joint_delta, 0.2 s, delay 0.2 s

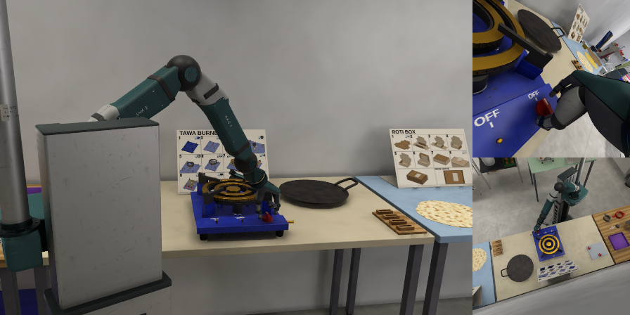R joints 91 48 100 -5 -1, 68 -612 904, -1 0 -100, 0 -100 0, 34, tips 15 13 124, 15 80 125, 6 44 74. Torso joints 708. Base. Camera -970 248 1464, 79 -55 -26, -56 -83 3

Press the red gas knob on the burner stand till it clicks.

R500514497490499499t500500500i500500500m500500500
